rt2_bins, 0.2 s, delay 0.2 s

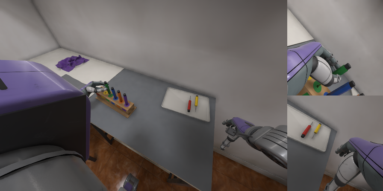R 457 -158 915, 0 0 -100, 100 0 0, 96, tips 15 -12 123, 21 106 124, 4 106 125, -13 107 122. L 355 457 938, 63 -78 -8, -78 -63 2, 12, tips 15 -33 124, 24 -60 126, 6 -60 125, -10 -43 56. Base. Head 34 49. Camera 145 44 1328, 54 37 -75, 57 -82 0

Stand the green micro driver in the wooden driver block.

0 128 128 128 128 128 128 0 128 128 128 128 128 128 128 128 128 128 128 128 128 128 124 128 128 128 255 128 128 128 128 128 128 128 128 128 128 128 128 128 128 128 128 128
